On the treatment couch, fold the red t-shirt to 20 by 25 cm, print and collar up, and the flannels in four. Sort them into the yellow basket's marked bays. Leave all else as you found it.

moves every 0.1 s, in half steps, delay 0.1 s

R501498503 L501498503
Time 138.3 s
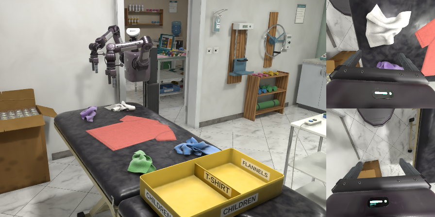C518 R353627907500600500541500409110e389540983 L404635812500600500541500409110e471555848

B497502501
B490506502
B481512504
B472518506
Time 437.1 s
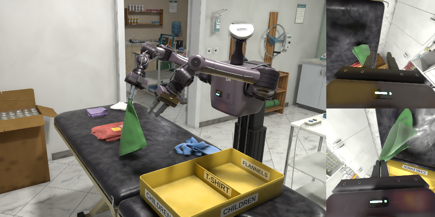C518 R459603610476578442576552538003e504558719 L486605556438578510429450451036e603561539

R541466500492478494500 L527516492527508498500
R539466501492478492500 L527530498527508498500
R536468502494478493500 L524544504527508498500
R536468502493480495500 L523552508527508498500
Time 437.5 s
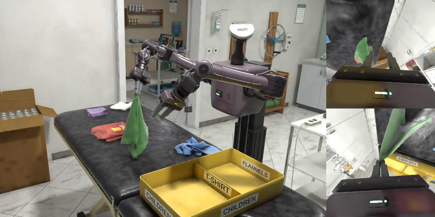C518 R467597610490575435572551547003e505559723 L492608554440575528426461446040e609567535

R536470502493482495500 L524554510529506499500
R536472502493480495500 L523552512529506499500
R535474504493480495500 L522548514526508500500
R533478503493482495500 L522542516526508500500
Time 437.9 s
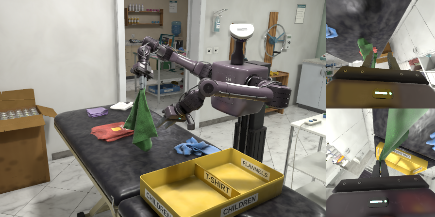C518 R475590610503572431566551555003e505559725 L497620556443568546422474442040e614577532

R532480503493482495500 L519538517527508498500
R532482503493482495500 L518536519527508498500
R529486504493484495500 L516532518527506498500
R526488505495486496500 L514528517522506499500
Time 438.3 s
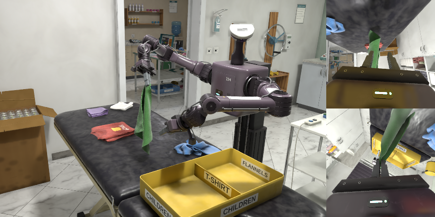C518 R481586610515568428560551561003e506560726 L501629559447557562419486443040e616584531

R523490503497488497500 L511522516517504501500
R516492503496492498500 L510516513513504501500
R510496502498496499500 L508508508507502499500
L502500505
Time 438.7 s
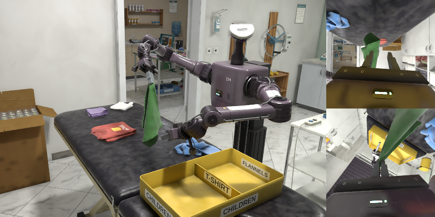C518 R486584610523565428556552564003e505561727 L503635562449548572417494445040e616590531

hold
L501498503
hold
hold
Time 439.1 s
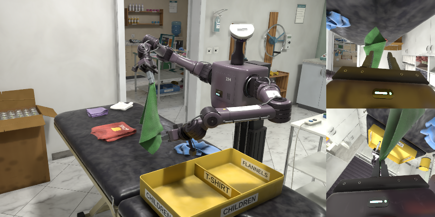C518 R486584610523565428556552565003e505561727 L503635562450547572417495445040e616590531

L501498503
hold
hold
hold
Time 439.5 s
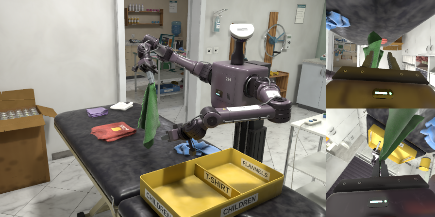C518 R486584610523565428556552565003e505561727 L503635562450547572417495445040e616590531

hold
hold
hold
hold
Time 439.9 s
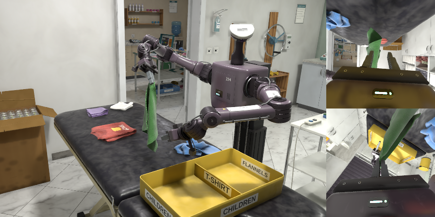C518 R486584610523565428556552565003e505561727 L503635562450547572417495445040e616590531

hold
hold
hold
hold
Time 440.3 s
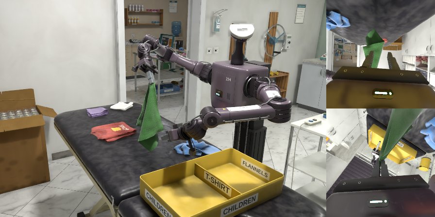C518 R486584610523565428556552565003e505561727 L503635562450547572417495445040e616590531

hold
hold
hold
hold
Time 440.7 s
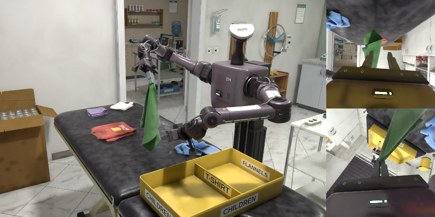C518 R486584610523565428556552565003e505561727 L503635562450547572417495445040e616590531

hold
hold
hold
hold
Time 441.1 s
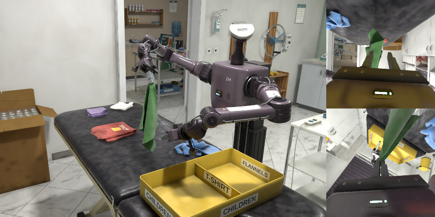C518 R486584610523565428556552565003e505561727 L503635562450547572417495445040e616590531

hold
hold
hold
hold
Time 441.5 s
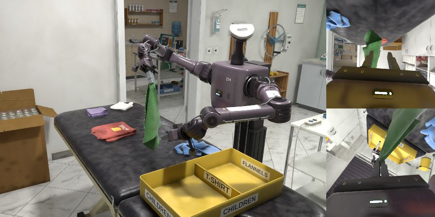C518 R486584610523565428556552565003e505561727 L503635562450547572417495445040e616590531

hold
hold
hold
hold
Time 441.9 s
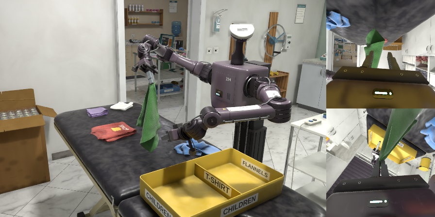C518 R486584610523565428556552565003e505561727 L503635562450547572417495445040e616590531

hold
hold
hold
hold
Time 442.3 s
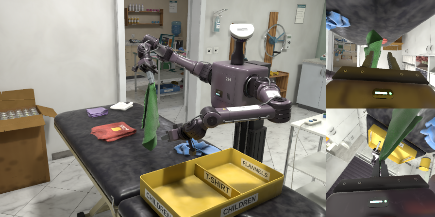C518 R486584610523565428556552565003e505561727 L503635562450547572417495445040e616590531

hold
hold
hold
hold
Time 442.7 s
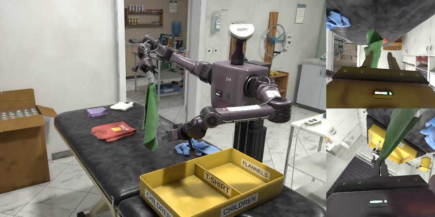C518 R486584610523565428556552565003e505561727 L503635562450547572417495445040e616590531

hold
hold
hold
hold
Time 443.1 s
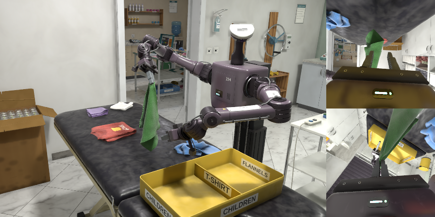C518 R486584610523565428556552565003e505561727 L503635562450547572417495445040e616590531

hold
hold
hold
hold
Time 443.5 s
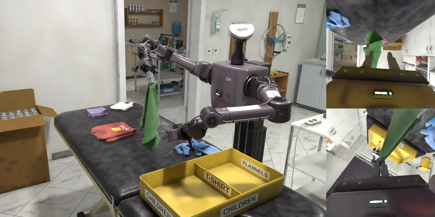C518 R486584610523565428556552565003e505561727 L503635562450547572417495445040e616590531

hold
hold
hold
hold
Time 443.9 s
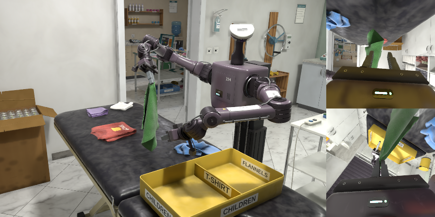C518 R486584610523565428556552565003e505561727 L503635562450547572417495445040e616590531

hold
hold
hold
hold
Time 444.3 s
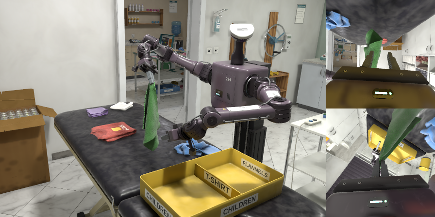C518 R486584610523565428556552565003e505561727 L503635562450547572417495445040e616590531

hold
hold
hold
hold
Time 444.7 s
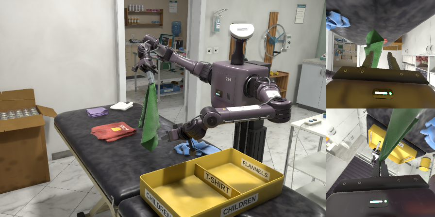C518 R486584610523565428556552565003e505561727 L503635562450547572417495445040e616590531

hold
hold
hold
hold
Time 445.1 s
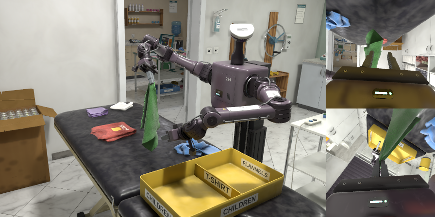C518 R486584610523565428556552565003e505561727 L503635562450547572417495445040e616590531

hold
hold
hold
hold
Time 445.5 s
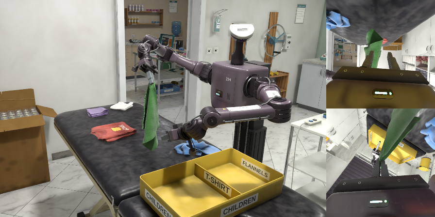C518 R486584610523565428556552565003e505561727 L503635562450547572417495445040e616590531

hold
hold
hold
hold
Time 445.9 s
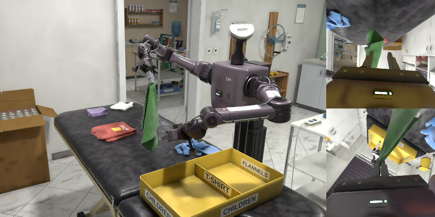C518 R486584610523565428556552565003e505561727 L503635562450547572417495445040e616590531

hold
hold
hold
hold
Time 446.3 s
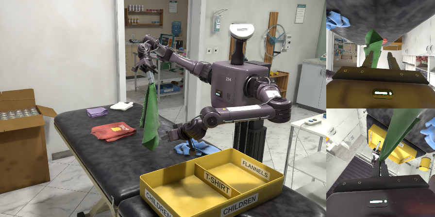C518 R486584610523565428556552565003e505561727 L503635562450547572417495445040e616590531

hold
hold
hold
hold
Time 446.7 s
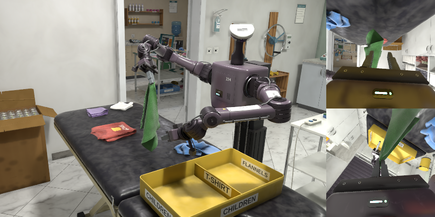C518 R486584610523565428556552565003e505561727 L503635562450547572417495445040e616590531

hold
hold
hold
hold
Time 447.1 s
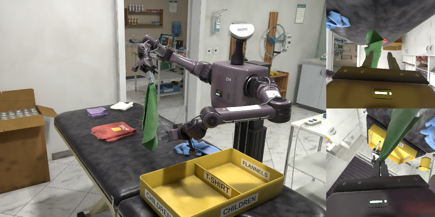C518 R486584610523565428556552565003e505561727 L503635562450547572417495445040e616590531

hold
hold
hold
hold
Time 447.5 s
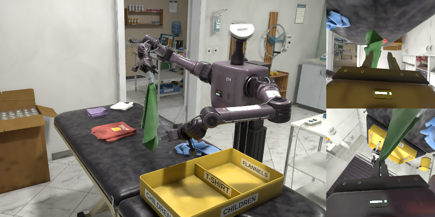C518 R486584610523565428556552565003e505561727 L503635562450547572417495445040e616590531

hold
hold
hold
R502498501500504500500 L501500507500498500500
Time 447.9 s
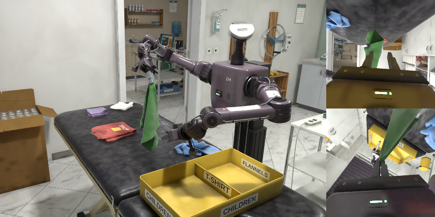C518 R486584610523565428556552565003e505561727 L503635562450547572417495445040e616590531

R500498500500510500500 L501500513502494501500
R496498498500518500500e502500505 L500502520502490501500
R494498498500522500500 L499502523502488501500
R495498496499522502500 L498502525501486503500e514508497
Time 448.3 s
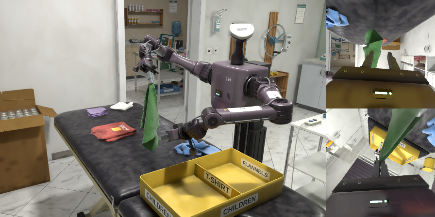C518 R485584610518565426561551560003e506561728 L503636565447547571419496441040e618591531

R495498496499524502500 L500502526501486503500
R494498498500524500500 L500504524502486501500
R494498498500524500500 L499502523502486501500
R494498498500524500500 L499502523502486501500
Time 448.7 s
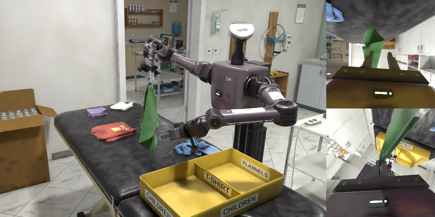C518 R484584608504565424570552549003e506561730 L502637570439545565426496433040e623593531

R494498498498524499500 L500502524500488500497
R494498498498524499500 L500504524500488500500
R494498498500524500500 L499502523502486501497
R494498498500522500500 L500504524502486501500
